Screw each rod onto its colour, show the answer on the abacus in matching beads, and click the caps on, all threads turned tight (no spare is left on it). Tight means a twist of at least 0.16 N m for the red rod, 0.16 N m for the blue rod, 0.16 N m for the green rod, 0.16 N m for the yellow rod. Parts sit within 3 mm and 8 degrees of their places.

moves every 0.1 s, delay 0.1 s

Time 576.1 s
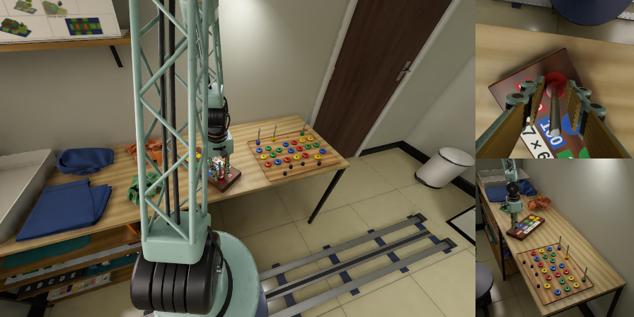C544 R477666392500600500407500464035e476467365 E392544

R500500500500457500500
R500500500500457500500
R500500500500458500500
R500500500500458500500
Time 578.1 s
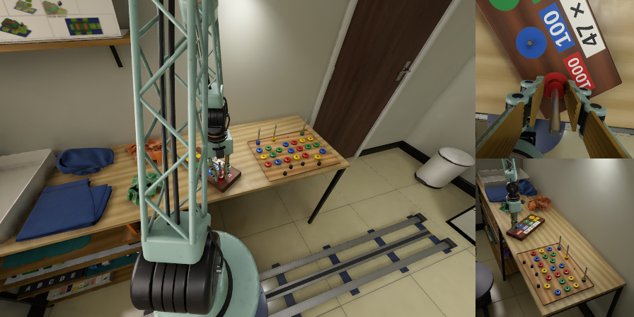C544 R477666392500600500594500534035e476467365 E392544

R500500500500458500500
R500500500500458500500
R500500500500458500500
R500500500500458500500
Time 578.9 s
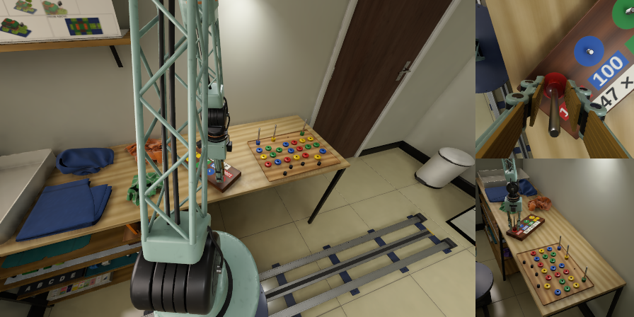C544 R477666392500600500497500600035e476467365 E392544

R500500500500458500500
R500500500500458500500
R500500500500458500500
R500500500500458500500
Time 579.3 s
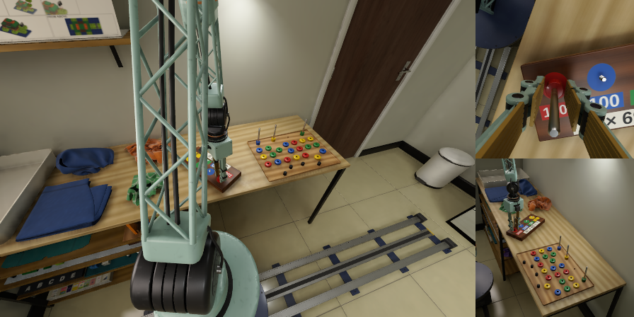C544 R477666392500600500440500580035e476467365 E392544

R500500500500462500500
R500500500500469500485
R500500500500478500500
R500500500500486500500
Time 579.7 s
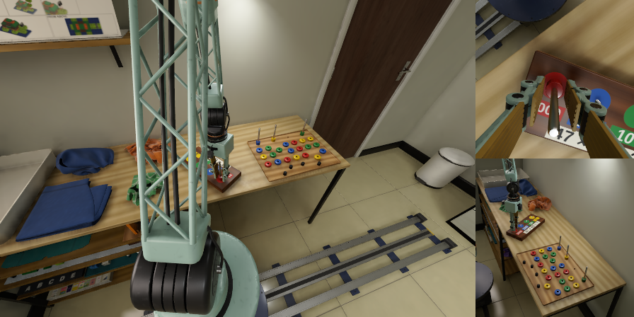C544 R477666392500600500408500540034e476467365 E392544

R500500500500493500500
hold
hold
R500500500500501500492
hold
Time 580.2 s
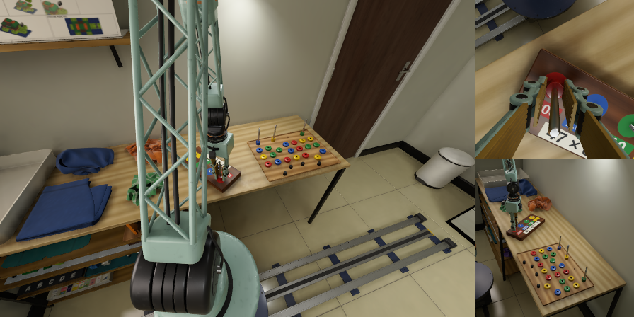C544 R477666392500600500405500531027e476467365 E392544

hold
R500500500500517500500
R500500500500535500500
R500500500500543500500
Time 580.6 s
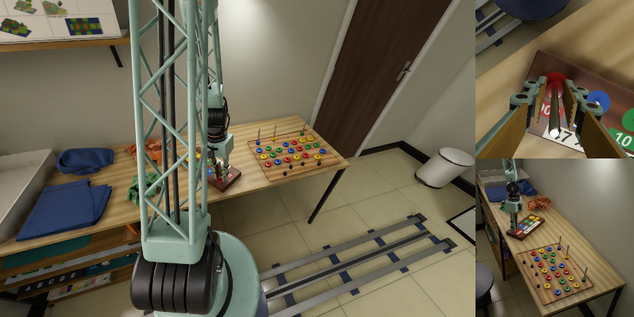C544 R477666392500600500412500547027e476467365 E392544

R500500500500542500500
R500500500500542500500
R500500500500543500500
R500500500500542500500
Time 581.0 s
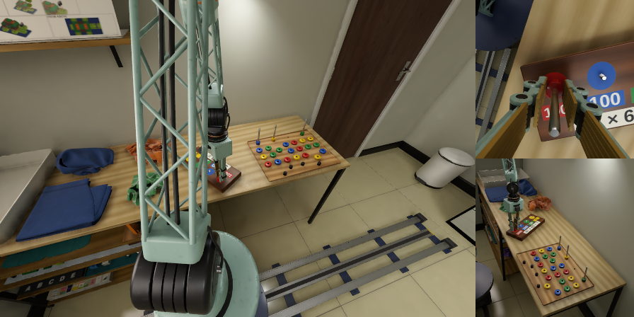C544 R477666392500600500455500590027e476467365 E392544

R500500500500543500500
R500500500500542500500
R500500500500543500500
R500500500500543499500
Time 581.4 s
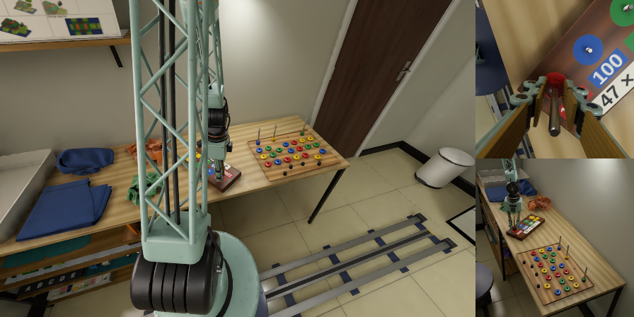C544 R477667392500600500517500599027e476467365 E392544

R500500500500542499500
R500500500500543500500
R500500500500543501500
R500500500500543500500
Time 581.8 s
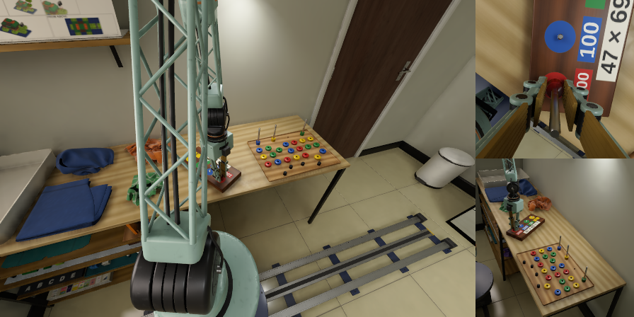C544 R477667392500600500571500570027e475467365 E392544

R500500500500543500500
R500500500500542500500
R500500500500542500500
R500500500500543500500
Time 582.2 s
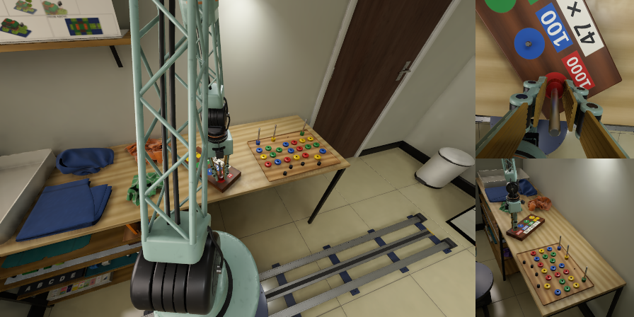C544 R477667392500600500599500516027e476467365 E392544

R500500500500543500500
R500500500500543500500
R500500500500543500500
R500500500500543500500
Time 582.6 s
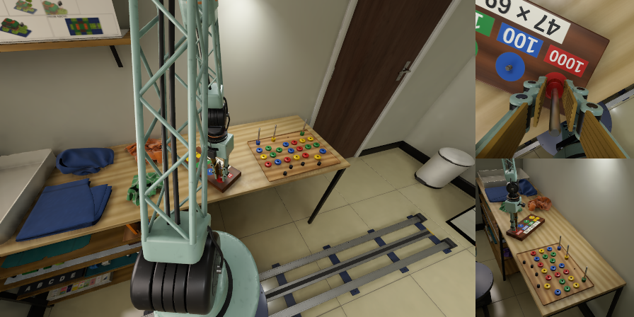C544 R477667392500600500589500454027e476467365 E392544

R500500500501542500500
R500500500500542500500
R500500500499543501500
R500500500500543500500
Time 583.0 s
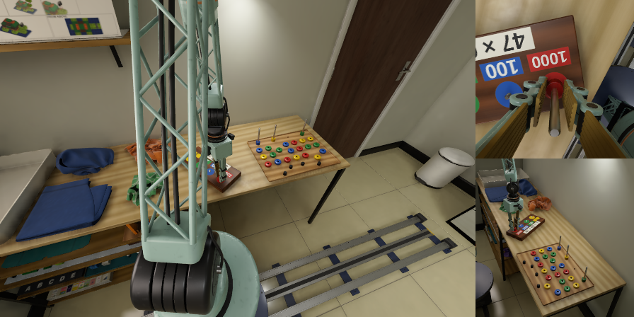C544 R477667392500600500546500411027e476467365 E392544

R500500500500543500500
R500500500500543499500
R500500500500543500500
R500500500500543500500
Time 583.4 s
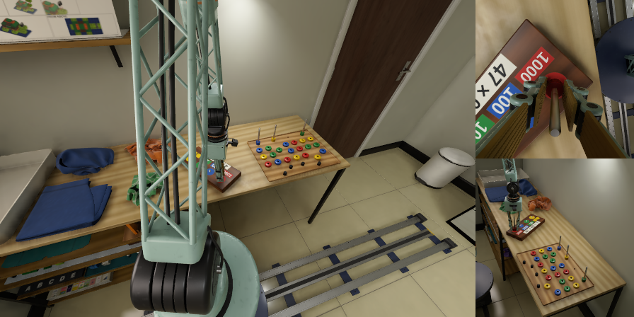C544 R477667392500600500485500401027e476467365 E392544

R500500500500543500500
R500500500500542500500
R500500500500542500500
R500500500500543500500
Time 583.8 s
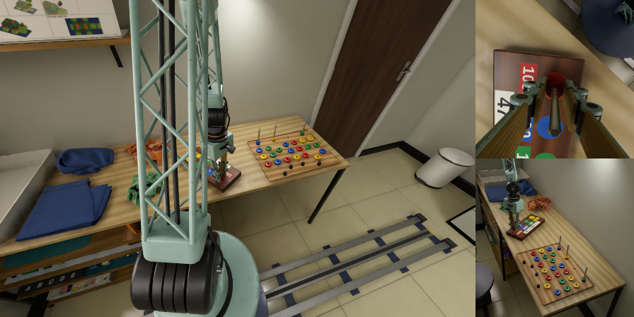C544 R477667392500600500430500429027e476467366 E392544

R500500500500543500500
R500500500500537500510
R500500500501522500508
hold
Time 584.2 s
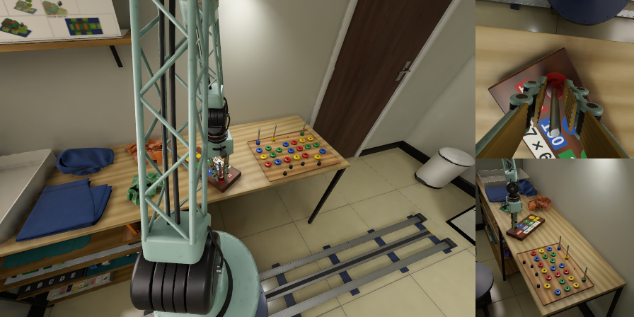C544 R477667392500600500402500478030e476467366 E392544

R500500500500500500500
hold
hold
R500500500500482500500
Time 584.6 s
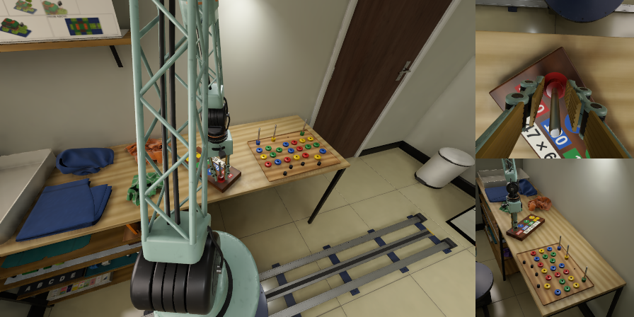C544 R477667392500600500402500480035e476467366 E392544

R500500500500465500500
R500500500500458500500
R500500500500458500500
R500500500500458500500
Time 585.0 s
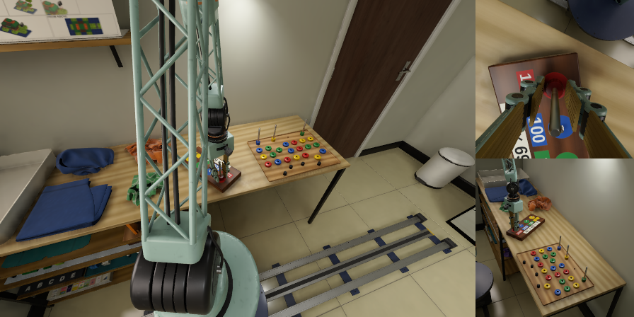C544 R477667392500600500422500437035e476467366 E392544

R500500500500457500500
R500500500500458500500
R500500500500458500500
R500500500500458500500
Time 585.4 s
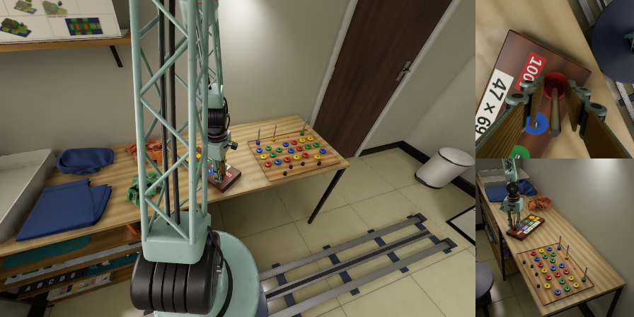C544 R477667392500600500474500404035e476467366 E392544

R500500500500457500500
R500500500500458500500
R500500500500458500500
R500500500500458500500
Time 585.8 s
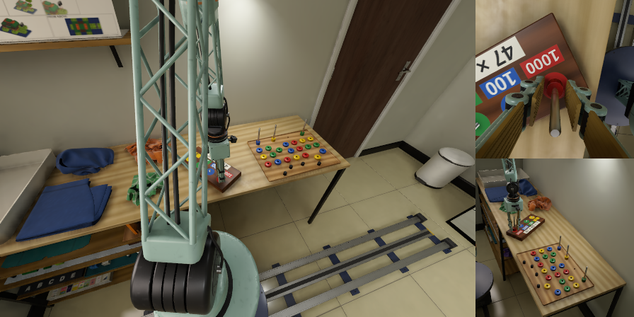C544 R477667392500600500535500406035e476467366 E392544

R500500500500458500500
R500500500500458500500
R500500500500458500500
R500500500500457500500
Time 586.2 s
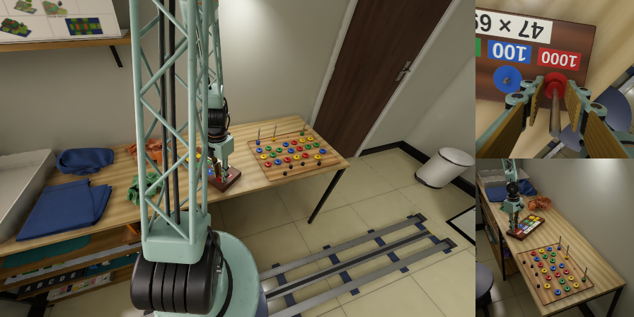C544 R477667392500600500583500444035e476467366 E392544

R500500500500458500500
R500500500500458500500
R500500500500458500500
R500500500500457500500
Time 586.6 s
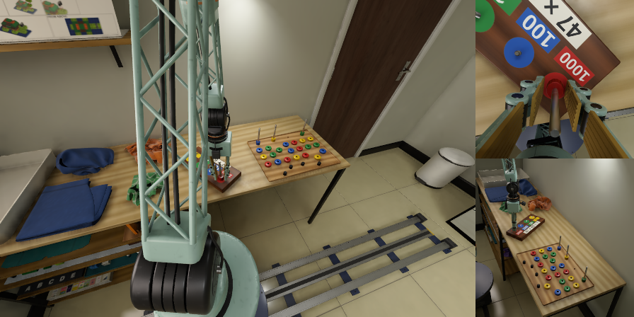C544 R477667392500600500600500503035e476467366 E392544

R500500500500457500500
R500500500500458500500
R500500500500458500500
R500500500500458500500
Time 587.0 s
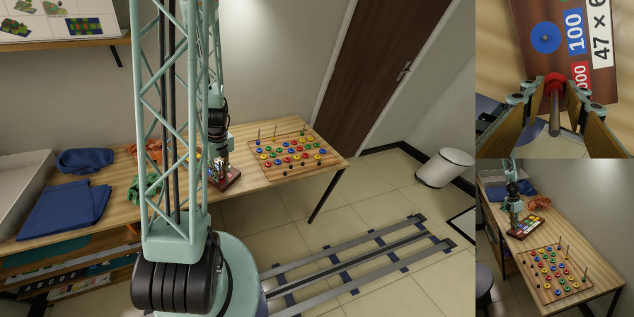C544 R477667392500600500579500561035e476467366 E392544

R500500500500458500500
R500500500500458500500
R500500500500458500500
R500500500500458500500
